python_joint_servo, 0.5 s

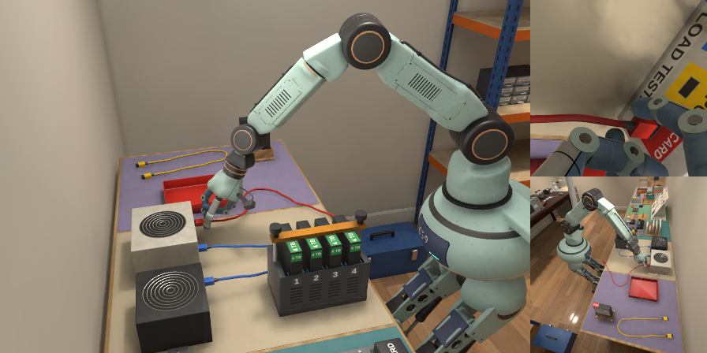R joints 13 38 91 29 18 -41, 621 -124 50, 44 1 -90, 90 3 44, 28, tips 0 28 103, 20 11 147, -15 5 141. Torso joints 239. Base. Camera 688 898 757, -18 -85 -49, -98 22 -2
arm.servo_j([0.233, 0.663, 1.595, 0.503, 0.312, -0.707])
arm.gripper.move(0.028)
arm.move_thumb(0.000, 0.028, 0.103)
arm.move_index(0.020, 0.011, 0.147)
arm.move_middle(-0.015, 0.005, 0.141)
torso.move(0.239)
base.move(0.000, 0.000, 0.000)

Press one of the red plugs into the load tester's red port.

arm.gripper.move(0.030)
arm.move_index(0.019, 0.010, 0.147)
arm.move_middle(-0.018, 0.010, 0.146)
